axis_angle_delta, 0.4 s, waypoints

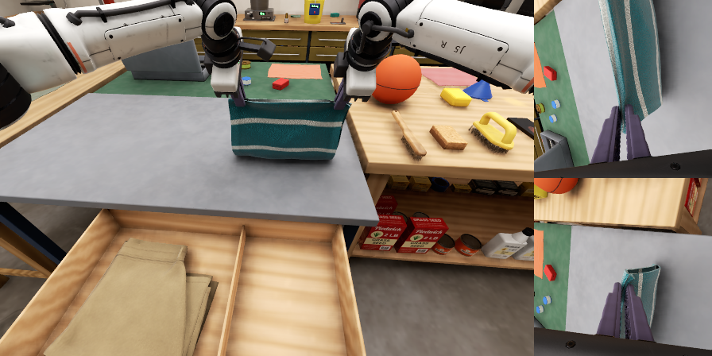R 727 -122 1066, 59 1 -81, -81 -1 -59, 7. L 726 135 1064, 60 0 -80, -80 0 -60, 9. Base. Head 6 43. Camera 153 8 1323, 73 7 -68, 10 -100 0

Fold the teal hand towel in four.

right position: -5.2 -0.2 -3.7; rotation: 0.06 1.00 0.01 3.6; gripper: 0.5
left position: -5.2 0.0 -3.6; rotation: 0.00 1.00 -0.02 3.5; gripper: 0.9
base: 0.0 0.0 0.0
head: 0.1 0.0
